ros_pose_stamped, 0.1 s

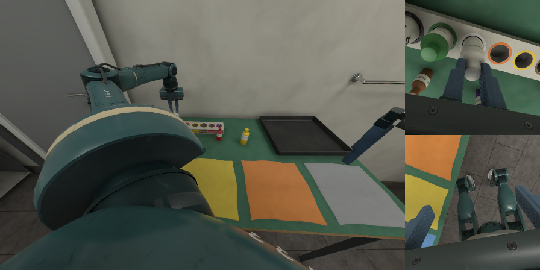R 352 15 349, 0 0 -100, 0 -100 0, 110. L 259 712 132, -1 0 -100, 87 -49 0, 20. Base. Head 60 41. Camera 71 73 520, 37 65 -66, 87 -50 0
right_pose: {position: {x: 0.3522, y: 0.0152, z: 0.3492}, orientation: {x: -1.000, y: 0.000, z: 0.000, w: 0.000}}
right_gripper: {position: 0.1100}
left_pose: {position: {x: 0.2585, y: 0.7116, z: 0.1317}, orientation: {x: -0.864, y: -0.503, z: 0.003, w: 0.000}}
left_gripper: {position: 0.0200}
base: {forward: 0.0000, left: 0.0000, turn_left: 0.000}
head: {pan: 1.052, tilt: 0.720}

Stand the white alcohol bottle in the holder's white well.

right_pose: {position: {x: 0.3524, y: 0.0152, z: 0.3492}, orientation: {x: -1.000, y: 0.000, z: 0.000, w: 0.000}}
left_pose: {position: {x: 0.2585, y: 0.7116, z: 0.1267}, orientation: {x: -0.864, y: -0.503, z: 0.003, w: 0.001}}
left_gripper: {position: 0.0000}
base: {forward: 0.0001, left: -0.0001, turn_left: 0.000}
head: {pan: 1.050, tilt: 0.720}
